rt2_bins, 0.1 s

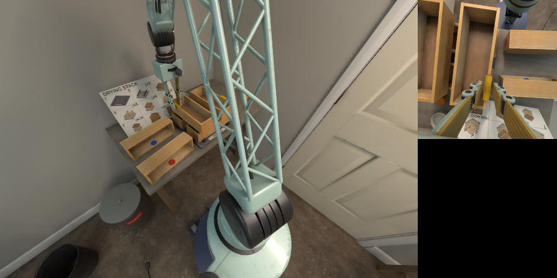R 677 -186 198, 0 0 -100, 1 100 0, 32. Base. Camera 36 156 690, 47 -45 -76, -69 -72 0

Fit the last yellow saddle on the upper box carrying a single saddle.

0 128 128 128 128 128 128 208 128 128 128
